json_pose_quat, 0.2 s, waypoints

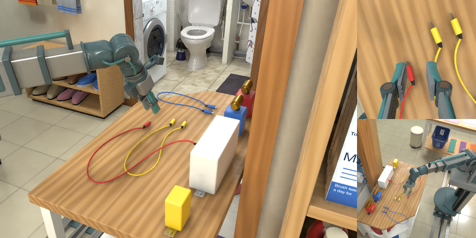R 501 495 76, 13 40 -91, 95 -30 0, 26. Base. Camera 946 -308 575, -34 79 -51, 91 41 2
{"arm": {"position": [0.501, 0.495, 0.076], "rotation": [0.125, -0.787, -0.579, -0.173], "gripper": 0.026}, "base": [0.000, 0.000, 0.000]}

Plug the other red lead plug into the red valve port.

{"arm": {"position": [0.489, 0.468, 0.056], "rotation": [0.142, -0.722, -0.657, -0.161]}, "base": [0.000, 0.000, -0.001]}
